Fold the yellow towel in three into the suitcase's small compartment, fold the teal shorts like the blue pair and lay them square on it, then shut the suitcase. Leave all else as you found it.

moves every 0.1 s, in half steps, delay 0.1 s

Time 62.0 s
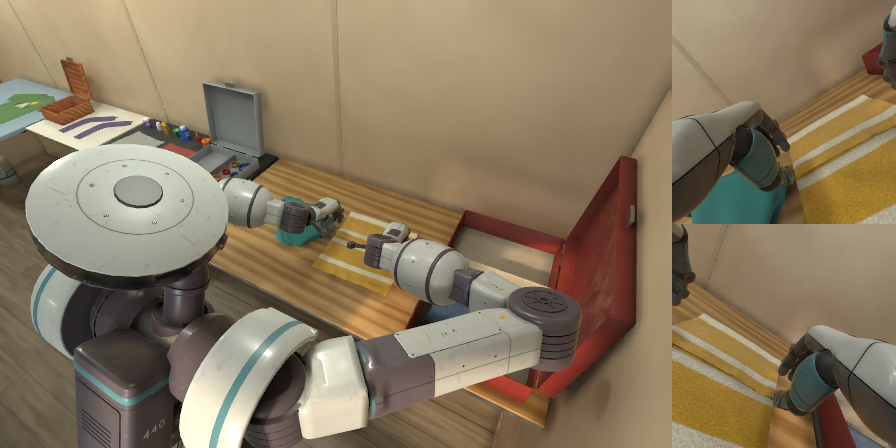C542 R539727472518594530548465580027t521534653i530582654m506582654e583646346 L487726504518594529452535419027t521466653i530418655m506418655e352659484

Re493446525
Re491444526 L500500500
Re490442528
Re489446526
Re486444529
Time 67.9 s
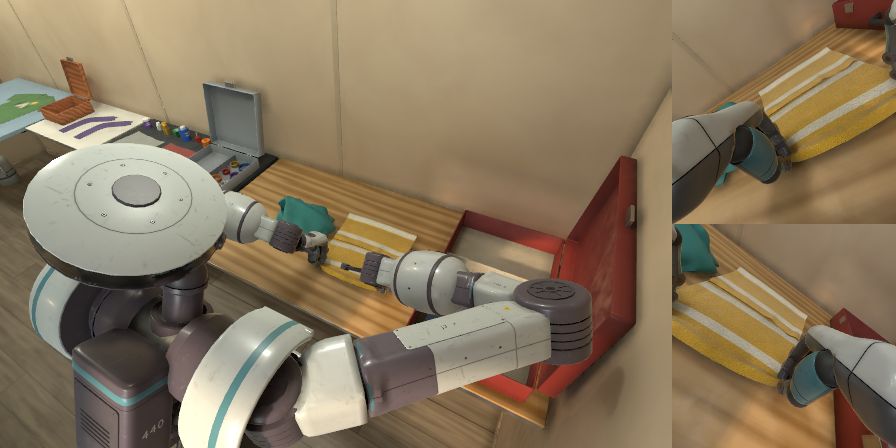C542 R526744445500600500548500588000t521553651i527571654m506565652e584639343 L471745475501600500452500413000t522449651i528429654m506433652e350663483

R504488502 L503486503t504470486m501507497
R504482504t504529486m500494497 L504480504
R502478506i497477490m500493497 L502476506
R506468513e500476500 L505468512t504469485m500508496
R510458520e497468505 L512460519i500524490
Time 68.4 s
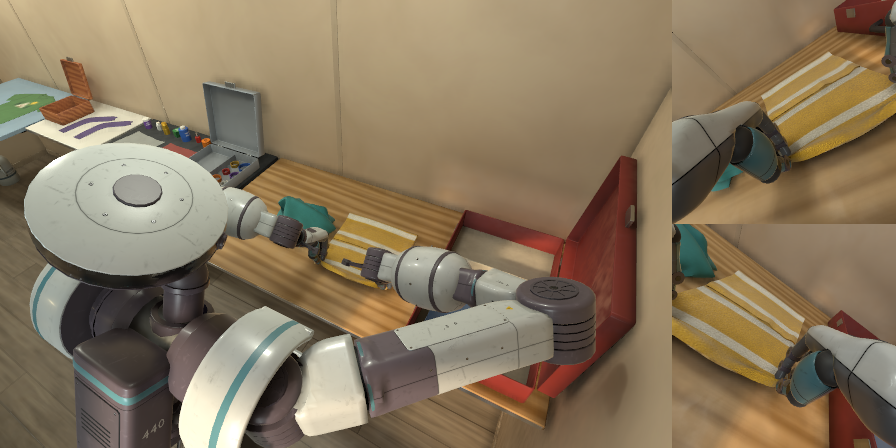C542 R528738447500600500548500587000t524552651i532569654m506564652e584636342 L473738477500600500452500413000t522449651i528429654m506433652e350661483

R513454523i497477490e499468501 L516456524
R516454524e499474499 L514454525
R516454524t503530486i497476489e499472499 L513456523
R514454525m501493497 L514454525
R515464529499500501500 L517462531499500501500e512472505
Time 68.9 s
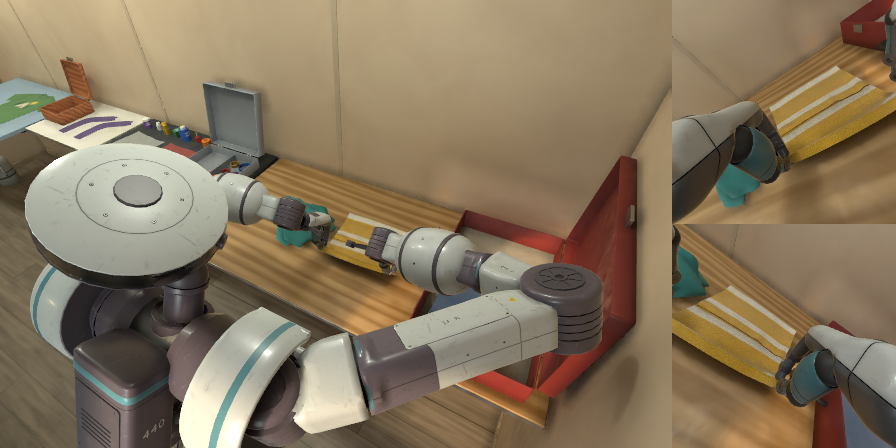C542 R532725454500600500548500587000t523553651i531569655m506564652e583628343 L477726484500600500451500413000t520449651i524429654m505434652e351654484

R522472537496500501500t503531485 L520470538497500503500
R524474542496500501500i498475489 L523474541497500503500
R523474541497500503500e492482521 L523476541497500503500
R523472538497500503500e492476521 L522474540497500503500
R523474538497500503500 L523474538496500501500
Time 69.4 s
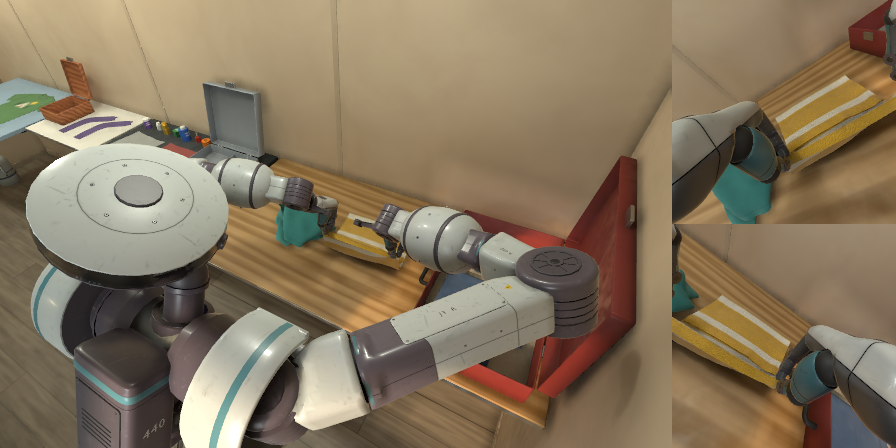C542 R538718464498600496548505587000t523552652i530569655m506563652e581623348 L483719495498600496451496413000t520449651i525429654m505434652e356649486

R523484541496500501500 L523482541494500502500
R525498540494500502500 L523498541493500504500e525490504
R523502541493500504500 L525502540494500502500
R525500540494500502500e488496532 L523500541496500504500
R522498540496500504500e488496532 L523498541496500504500
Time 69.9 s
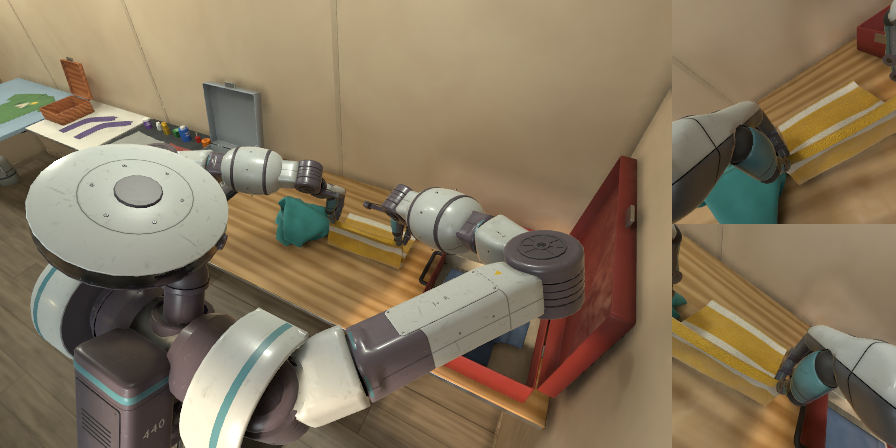C542 R544717475495599490548511587000t523552652i530569655m506563652e578621356 L489717506494599490452488413000t520449651i525429654m505434652e363647487

R522502540496500504500e487498533 L523500541494500502500
R523514538494500502500e487508536 L522514540494500502500
R525520540494500502500 L525520540494500502500
R525528540494500502500 L523528541
R525526540497502503500 L523528541497500503500i504524490
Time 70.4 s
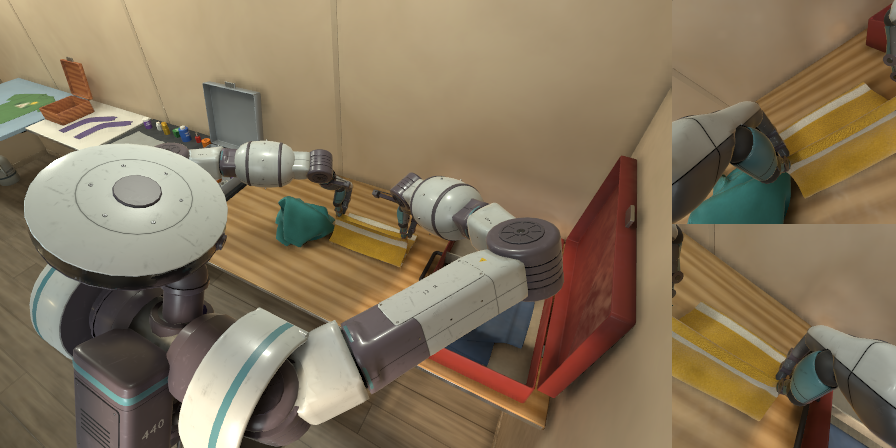C542 R549720485492598484547518586000t523552651i530569655m506563652e575624366 L494721516492599485452483414000t520449651i525429654m505434652e372648488

R522528540497502503500m500493496 L522528540496500504500
R523526538496500501500e484518539 L523526538494500502500e538508498
R519528534496500501500e482518537 L521528535
R518528529499500501500e485520532 L517530528499500501500t504468485
R514534525497500503500 L514532525497500503500
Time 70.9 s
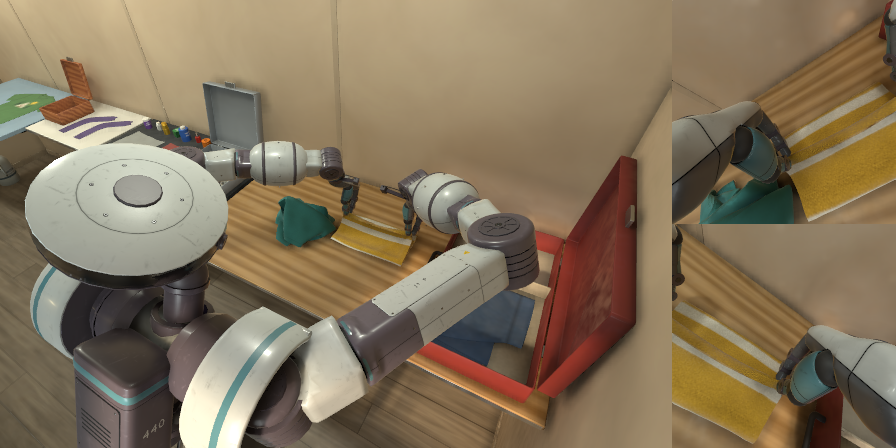C542 R555729495489597480547523585000t523552651i530569655m505563652e570630375 L500730526489597480453477415000t522449652i528429654m505435652e382652487

R515528526 L515528526496500501500
R515530526496500501500 L515530526m501507497
R514528525 L515528526499500501500i501525489
R508518515 L509518516
R504506504500500500500
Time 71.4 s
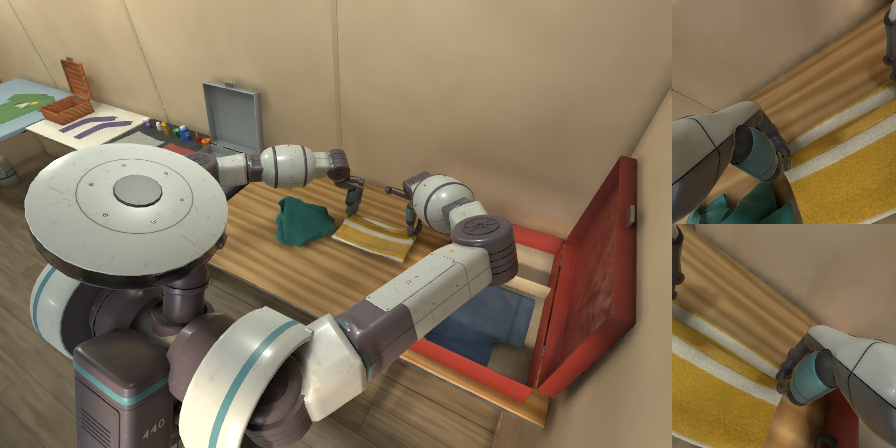C542 R558736501488597477547526584000t523552651i530569655m505563652e566637382 L503737532487597477453474416000t521449652i525430654m505436652e390656486

hold
hold
hold
hold
R503502500 L500504503
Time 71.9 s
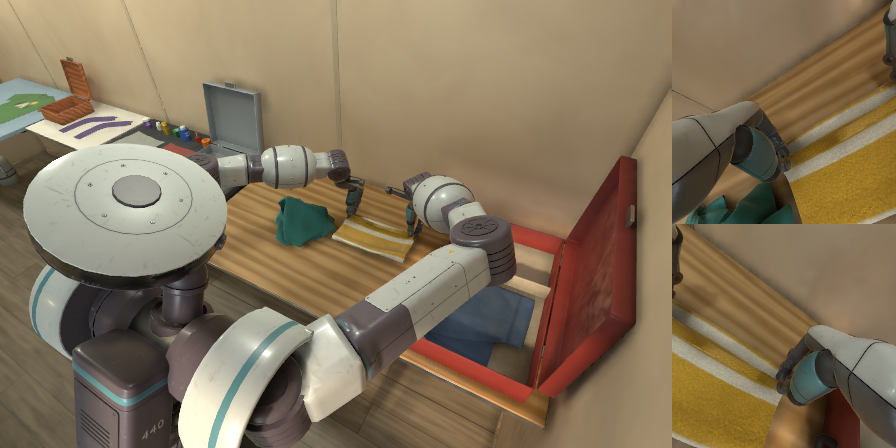C542 R558735501487597477547526584000t523552651i530569655m505563652e566637382 L503736532488597478453475416000t521449652i525430654m505436652e389656486

R503502500 L500504503
R500502500 L501502501
hold
hold
R503506503493500504500 L503504503493500504500
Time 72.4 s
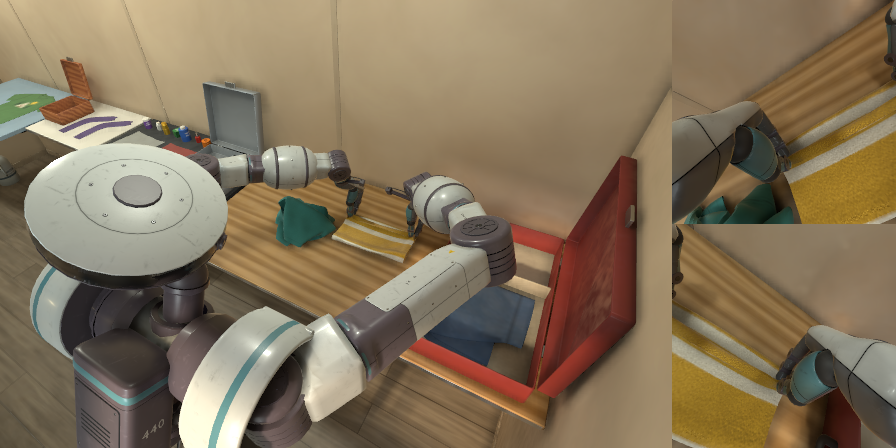C542 R558736501487596477547526584000t523552651i530569655m505563652e566637382 L503737532487597477453474416000t521449652i525430654m505436652e390657486

R504510507485500508500 L504510507484500509500
R506514510482500510500 L506514510482500510500
R506514510482500510500 L506514510482500510500
R505512509481500509500 L505512509482500510500
R504508507483500507500 L504512507485500510500
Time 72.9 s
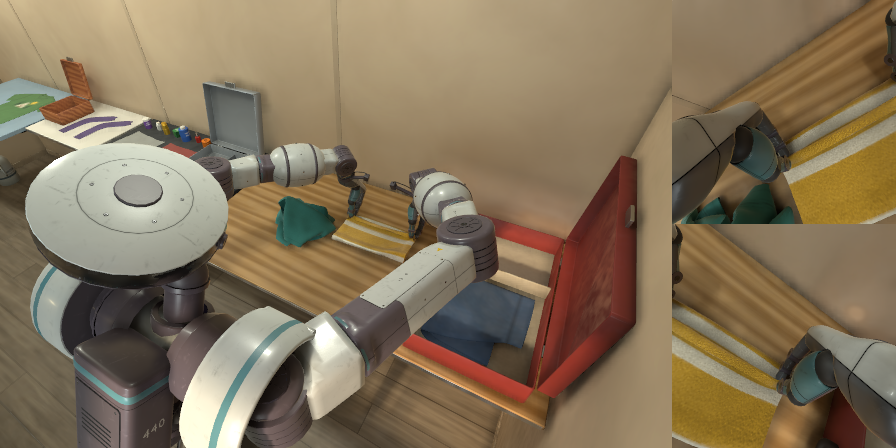C542 R559739503479590461544544578000t523553651i530569655m505563652e559644392 L504740534479590461456456422000t521449652i525430654m505436652e402659484

L503508503493500507500t505467484
R501502501
R500498500500500500500e497494503
Re497494503
hold
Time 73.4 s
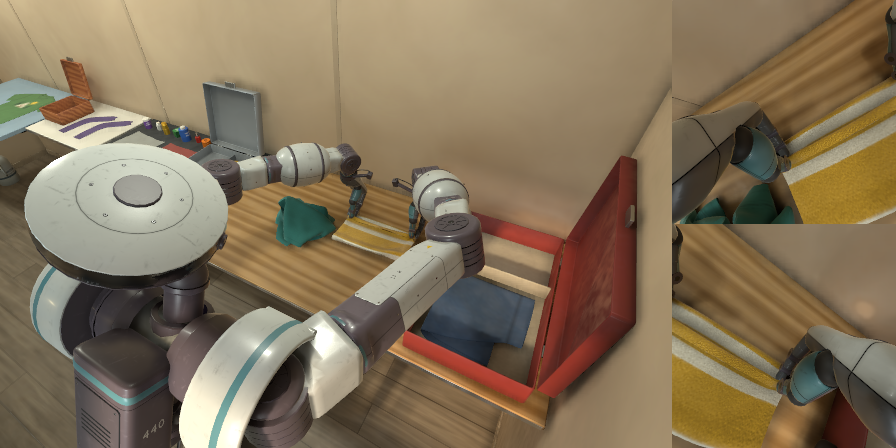C542 R559739503477588459543547577000t523553651i530569655m505563652e556645395 L505740534477588459457453423000t521449652i525430654m505436651e406660483

hold
R500502500504500499500 L500500500503500497500t505468485i504524490
R500500500506500498500t502523490i499481492m501496498 L500498500504500496500t504476490i504519493m501503499
R501498501t500504498i499494497m501504501 L500496503503500497500t502495498i504507498m501495502
R504498504501500499500t499495501i500499499m501506502 L502498506t500504501i503501500m500494503
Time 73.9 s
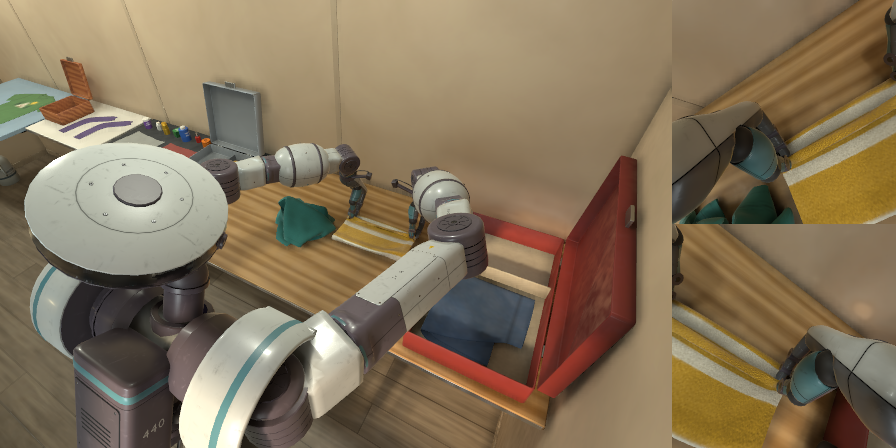C542 R559739503479590461544544578000t522552651i530570655m506564652e557645393 L505740534479590461456456422000t523450652i529430654m506435652e404660483

R504500507t499490502i500504500m500510502 L504500507t498509501i501496500m500491502
R505498509t500486502i500507500m500512502 L505500509t498513501i501491500m500489501
R505496509t500485501i500512500m500511501 L505496509t499514500i501488500m500489500
R505496509t500490500m500508500 L505494509t500509500m500492500e513490499
R504496510t500496500 L506494510t501504500
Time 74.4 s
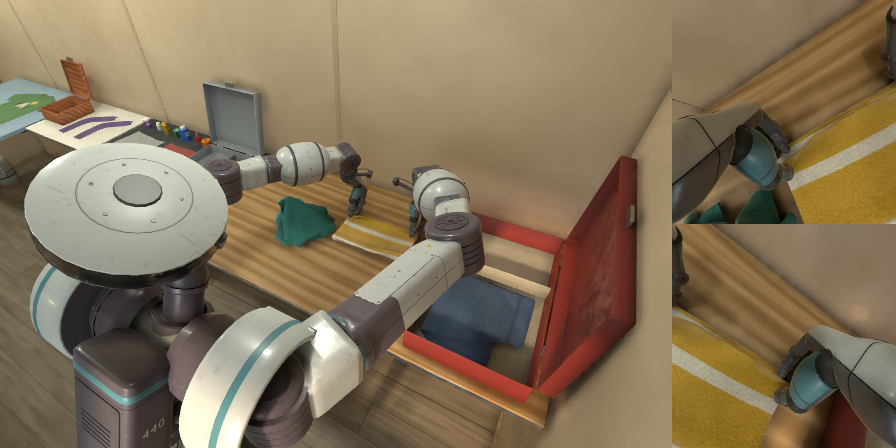C542 R561738506479590461544544578027t521534653i530581654m506581655e556645395 L506739537479590461456456422027t521466653i530418654m506419654e407659483

R508494512i500501500 L508496512
R508492512 L506496510
R506492510 L505494509
L502494506t500499500
hold
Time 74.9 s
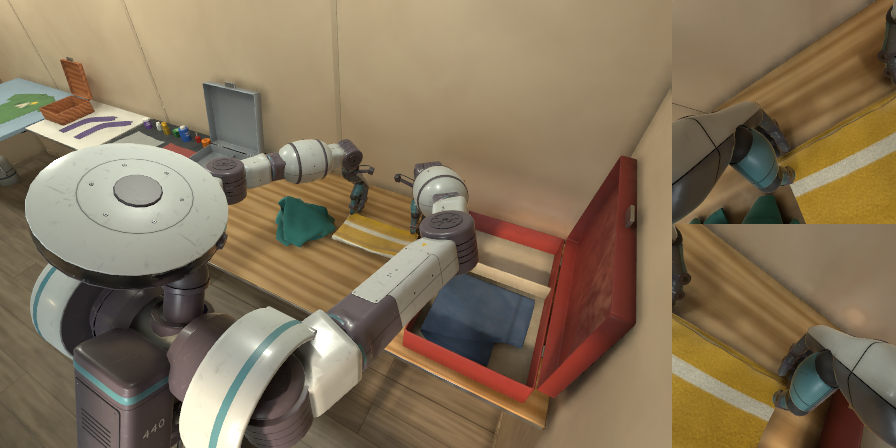C542 R562737508479590462544544578028t521534653i530582654m506582655e554646397 L507738539479590461456456422028t522466653i530418654m506418654e410658482

hold
hold
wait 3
R500498500
hold
hold
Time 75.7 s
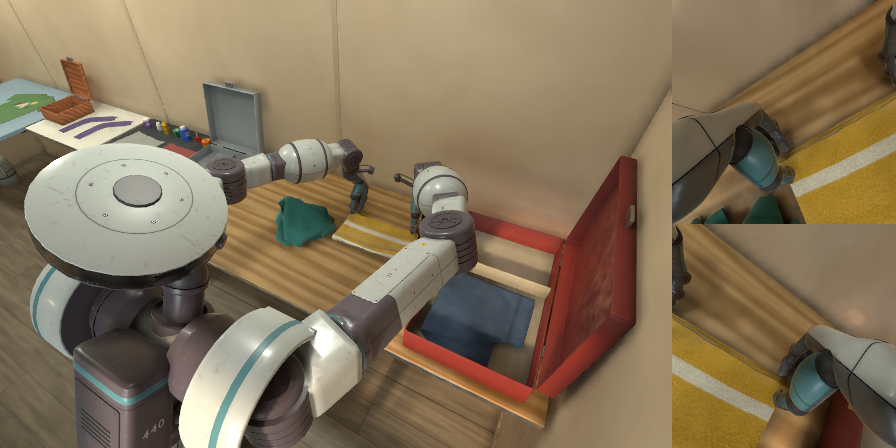C542 R562737508479590462544544578028t521534653i530582654m506582655e554646397 L507738539479590461456456422028t522466653i530418654m506418654e410658482

hold
R496498501506510495500 L503498497506510495500
R491496502512518489500 L504494496512518489500
R487492501515522490500e520462480 L503492495516522488500
R489494499515522490500e517466480 L502492493515522487500
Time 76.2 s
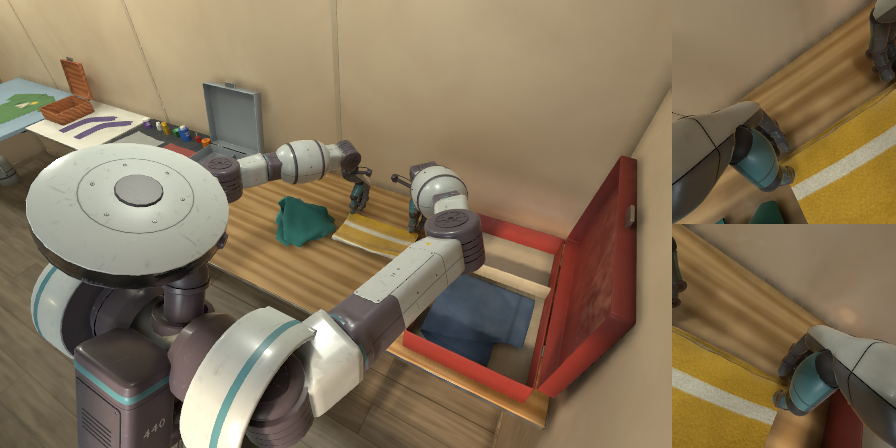C542 R560736509480594472557534575028t521534653i530582654m506582655e557641394 L508737539480594473443467425028t522466653i530418654m506418654e404658483

R490494504515522487500e511470485 L502496493513522488500
R490498504513524488500e505472493 L504498496513522488500
R490496504513524488500 L504498496513524488500
R491498502513522488500 L502498496513522488500
R490506501512518489500 L502504496511518488500
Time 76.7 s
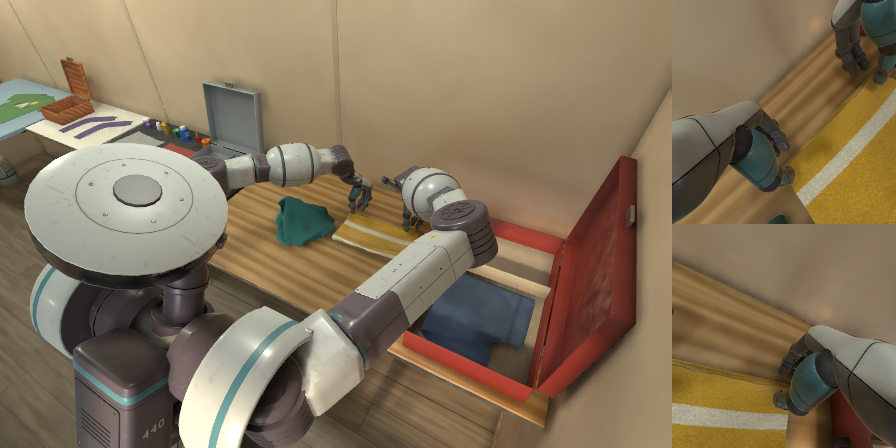C542 R558735510487598487573518565028t521534653i530582654m506582655e559634392 L510736538486598488427482434028t522466653i530418654m506418654e393659485

R490516501508516491500 L502514496506516489500
R490520504506516492500 L502522496505516490500
R490520504506516492500 L503522497505514490500
R494518502 L500518497503510495500
R497514500500502497500 L500514497
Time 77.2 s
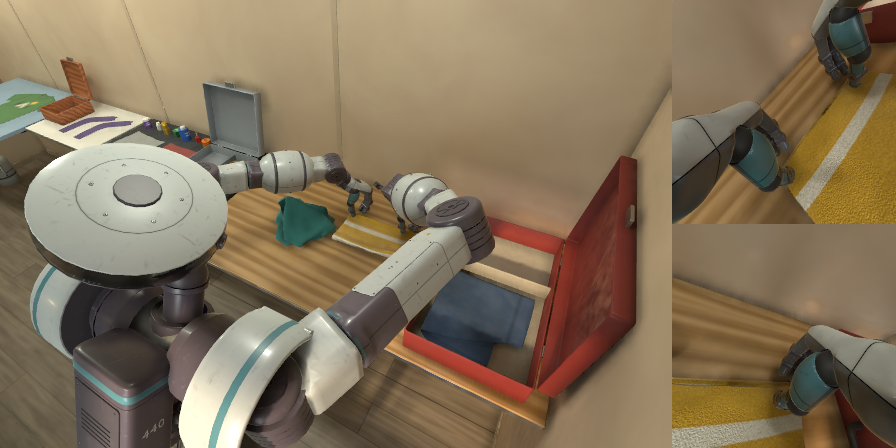C542 R556740511492600495582509556028t521534653i530582654m506582655e557634394 L510741537493600495417491444028t522466653i530418654m506418654e388663485

R501514499 L501512499e503500500
R501516499 L500514500
R500516500e496502504 L501514501
R500512500 L500514500
hold
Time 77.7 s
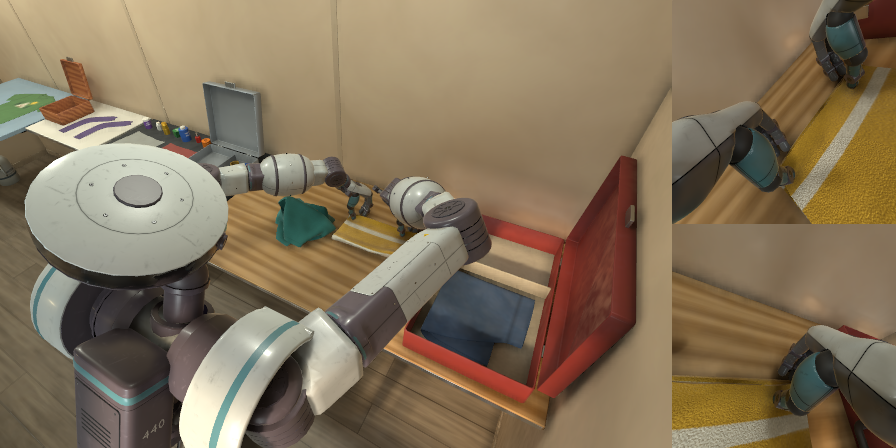C542 R556743511493600495583509556028t521534653i530582654m506582654e556636395 L510744537493600495417491445027t522465653i530418654m506418654e389664485

R500506500
Lt500501500
hold
R500504500t500503500i500499500m500498500 Lt500499500m500501500
R499504499t500505499i500498500m500499500 Lt500498500i500504500m500503500
R497506497t501515496i500492498m500496498 L499506499t500494499i500503500m500502500
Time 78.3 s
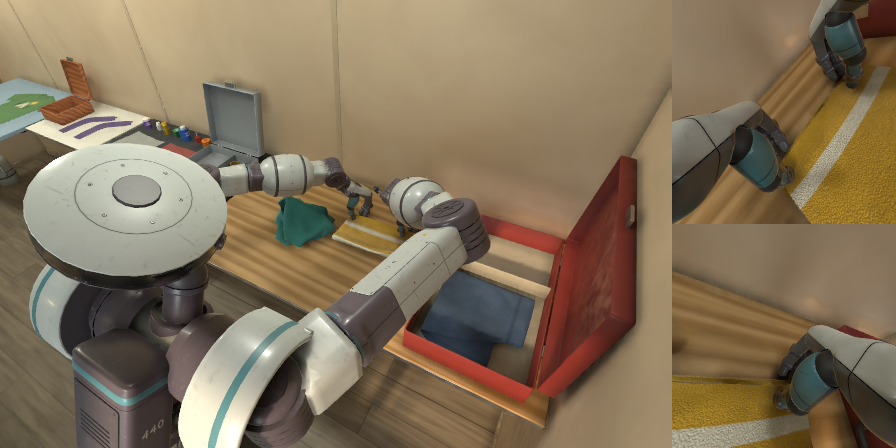C542 R556743511493600495583509556025t521535653i530581654m506581654e556636395 L510744537493600495417491445026t521465653i530419654m506419654e389664485

R499506496t503527491i499484495m500492497 L497506497t500500501i499500500
R499504496t504534487i499479493m500489496 L497506497t500497500i500501500m500503500
Li500502500m500501500
Rt502520492i500487495m501494498 Lt502485495i500511497m500505498
Rt502516494i500488496m501496500 Lt503472490i499519494m500509496
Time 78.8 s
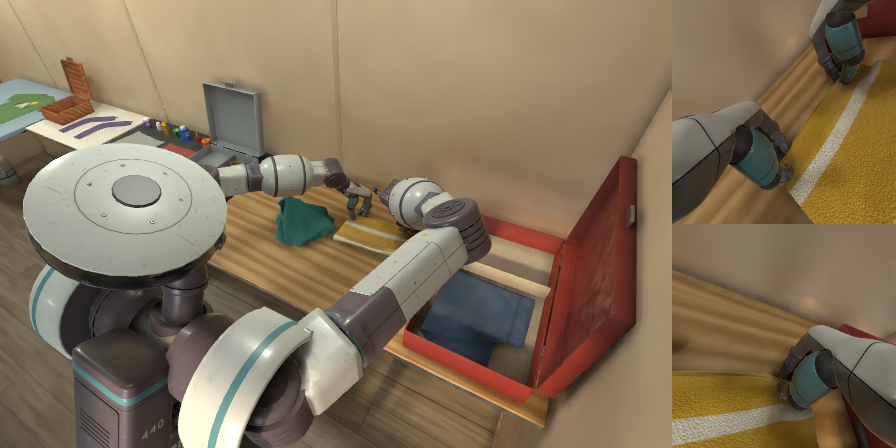C542 R555743510493600495582509556000t523551649i529572652m506572651e556636395 L510745536493600495417491445009t522454651i530427653m506424653e388664485

Rt502517494m500496500 Lt504469487i499520492m500511496
R503504497t501515494 L499504499i500517493
Rt502521491i500483494m500493498 Lt503476489m500506498
R500504497 Lt503475489i500518493m501506498
Rt502523490i499482493m500493497 L499504499i499519493m501506498
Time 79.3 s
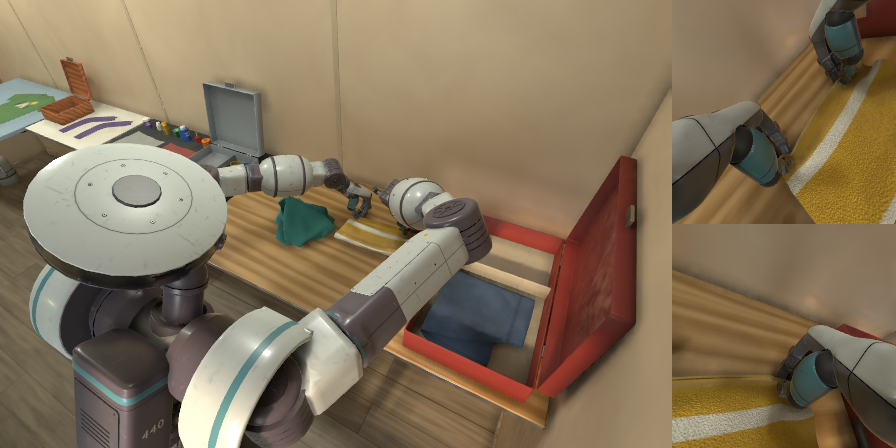C542 R555743510493600495583509556000t523551650i530571653m506570652e556636395 L510745536493600495417491445000t523449650i530428653m506430652e388665485

Rt503526488i499480492m500492497 Lt503475489i499520493m500507498
Rt503527488 Lt503474488i499521492
Ri499479492 Li499521492m500508497
Rt503528487i498479491m501492496 Lt503473488i499522491
Ri498478491m501491496 Lt503472488
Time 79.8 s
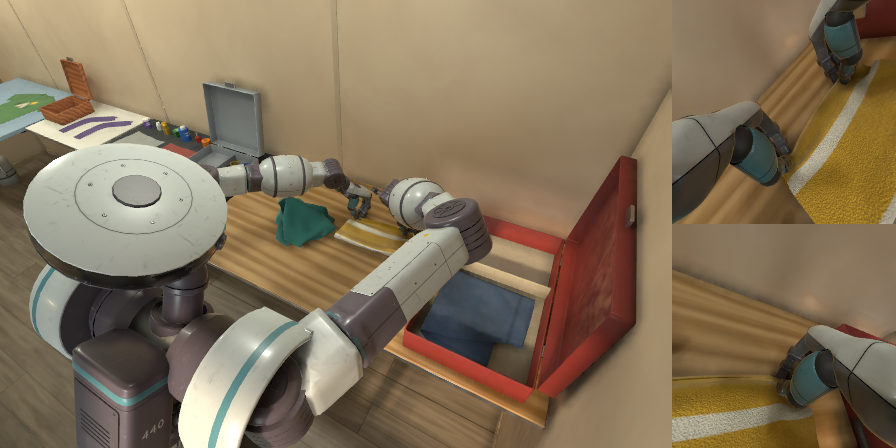C542 R555743510493600495583509556000t523552651i531571654m506569653e556635395 L510745536493600495417491445000t523449651i530428654m506431652e388665485

Rt503529487 Lm501508497
Lt503472487i499523491
R501506499i498477490m501491496 Lt503471487
R501504499t503529486m501490496 L499504501i500524490m501509496
R500498497500500497500 L497496500503500497500
R499488496503500495500t503530486i499476490 L496486498503500495500t503470486
R499482496503500495500 L496480498503500495500i496524490m500509496
R499478496503500495500m500490495e508492491 L496476498503500495500
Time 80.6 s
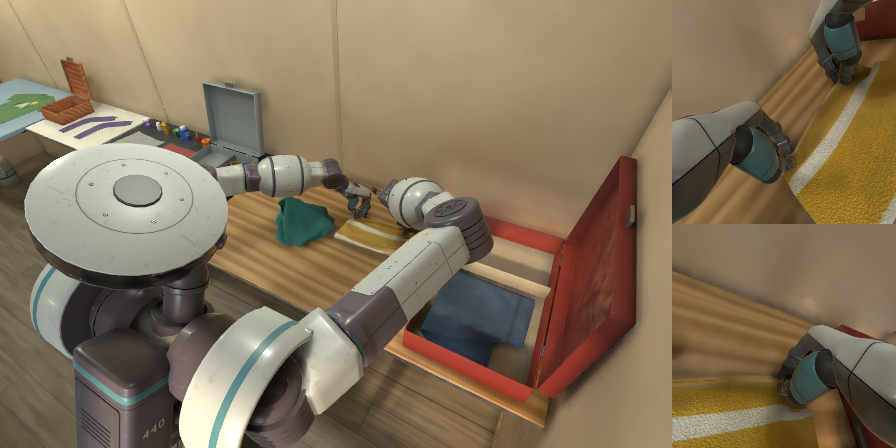C542 R555741510495600497583506556000t522552651i529571654m506568653e557633394 L509743536495600497417494444000t525449651i534429654m506433652e384664485

R496474493505500493500t504531485i501475489e515504484 L495474494505500493500
R494472490505500493500 L494470490505500493500t502469485m501509496
R494470487505500493500m501490495 L489468488505500493500i496524489
R491468487505500493500 L489468488505500493500
R491468487503500495500 L489468488503500495500e470486503
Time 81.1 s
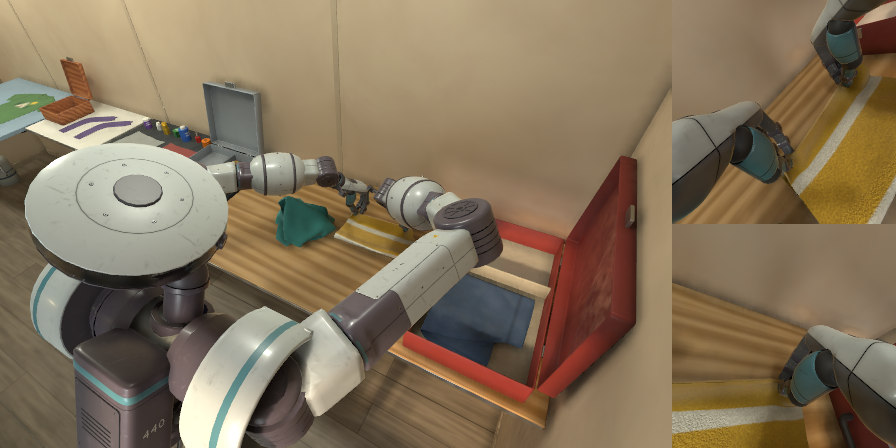C542 R553733507502600502583497556000t520552651i524571654m505568653e561631389 L508734533502600502417503444000t526449651i538430654m507435652e377662486

R492470488503500495500 L491468490503500495500i491523490e473484503
R495468488503502492500 L491468490505500493500e472488501
R494472487502502493500 L491472490503500495500e473492500
R493482493502500496500 L493482493502500496500i498526489e484494501
hold
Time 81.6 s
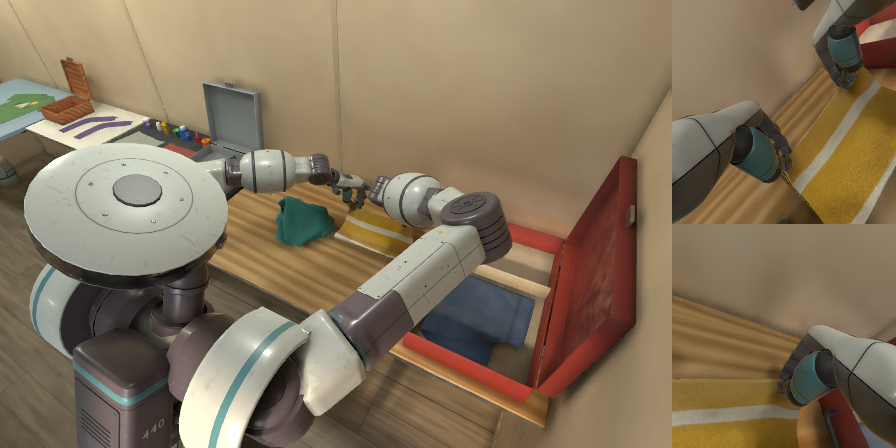C542 R552725504507600505583491555000t521552651i525571654m505568653e562625387 L506727530507600505418509444000t524448651i529427655m506436652e370659486

Li500527488
hold
hold
hold
R494482490500500497500 L492482491501500499500
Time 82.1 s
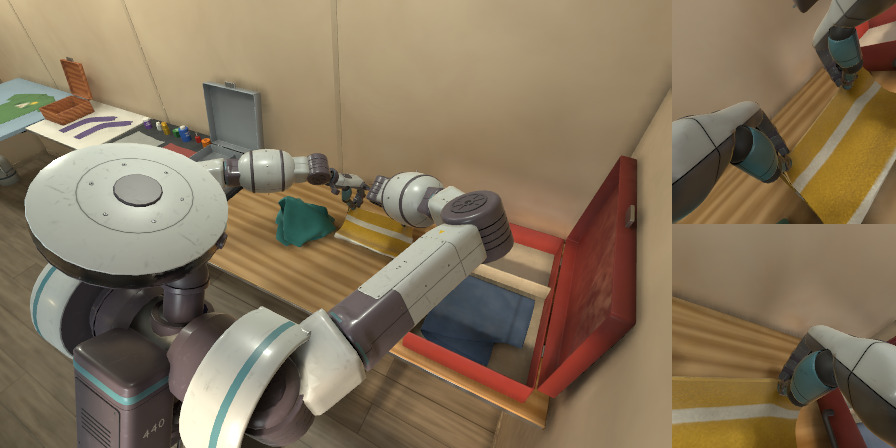C542 R552725504508600505583491556000t521552651i525571654m505568653e562625387 L506727530507600505418509444000t524448651i525427655m506436652e370659486

R487466479502500493500 L486466481503500495500
R485458474502500490500e504466486 L482456473505500493500
R485460474500502492500e501464489 L482458473505500493500
R484460476500502492500e499468493 L483458475505500493500
R486460478500500492500e498468491 L483460478505500493500
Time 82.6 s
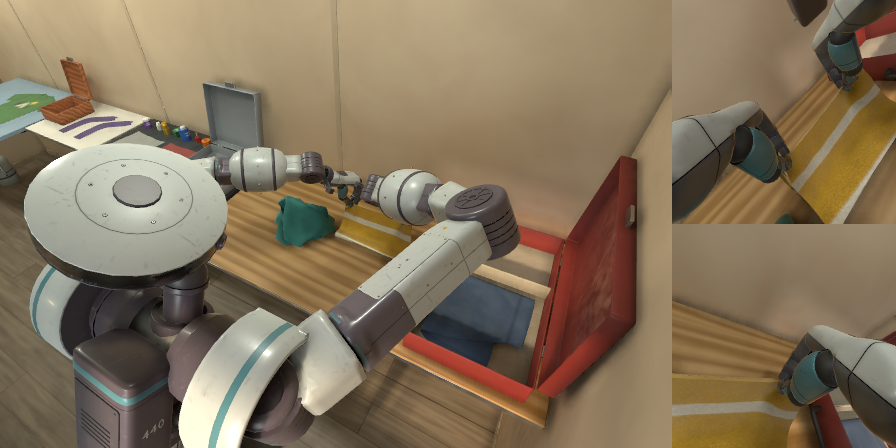C542 R548716499514599507582485555000t521552651i525571654m505568653e562617384 L503717525512599509418515445000t524448651i526427655m506436652e361656486

R484462476500500492500 L483462478505500493500
R484462476500502492500 L482462476503500495500
R488458481499502493500 L487456482503500495500
R492454488498502494500e495470494 L489454488502500496500
R495456491498502494500e489466499 L492454491502500496500
